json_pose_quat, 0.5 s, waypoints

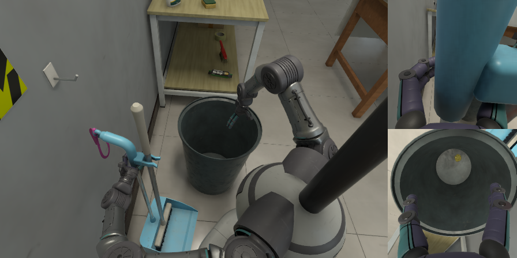R 319 -297 628, 0 0 -100, 35 94 0, 83, tips 0 -50 96, 8 49 97, -8 49 97. L 460 118 694, 50 -87 0, -87 -49 6, 32, tips 0 23 95, 8 -20 97, -8 -21 97. Camera 47 323 1333, 42 -50 -76, -74 -67 3
{"right": {"position": [0.319, -0.297, 0.628], "rotation": [0.000, 0.180, 0.984, -0.001], "gripper": 0.083, "thumb": [0.000, -0.050, 0.096], "index": [0.008, 0.049, 0.097], "middle": [-0.008, 0.049, 0.097]}, "left": {"position": [0.460, 0.118, 0.694], "rotation": [0.373, 0.622, -0.337, 0.600], "gripper": 0.032, "thumb": [0.000, 0.023, 0.095], "index": [0.008, -0.020, 0.097], "middle": [-0.008, -0.021, 0.097]}}

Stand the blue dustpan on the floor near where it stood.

{"left": {"position": [0.452, 0.133, 0.694], "rotation": [0.362, 0.639, -0.346, 0.584], "gripper": 0.047, "thumb": [0.000, 0.029, 0.096], "index": [0.008, -0.028, 0.097], "middle": [-0.008, -0.029, 0.097]}}
